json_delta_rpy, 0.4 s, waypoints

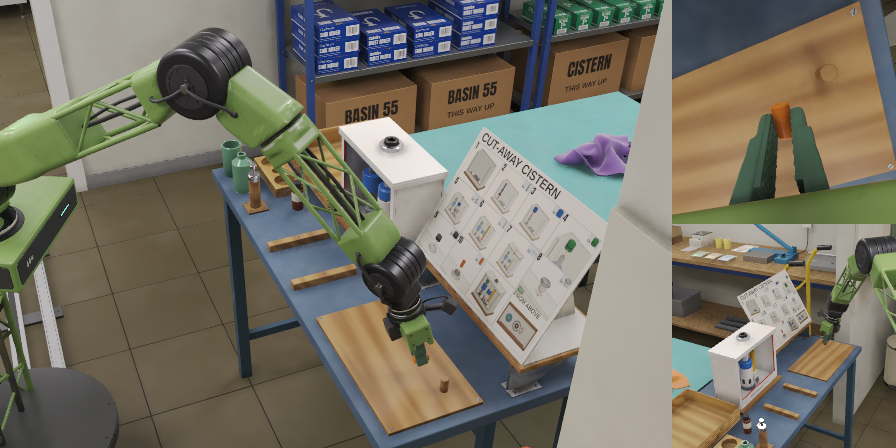R 1022 -241 830, 24 9 -97, 38 -92 1, 15. Base. Camera 961 -1389 1908, -7 83 -56, 100 9 0

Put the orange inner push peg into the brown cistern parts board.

{"arm": {"position": {"x": -21.7, "y": -9.9, "z": -28.0}, "rotation": {"roll": 0.3, "pitch": 0.4, "yaw": -1.1}, "grip": 0.00}, "base": {"forward": -0.2, "left": 0.0, "turn_left": 0.0}}
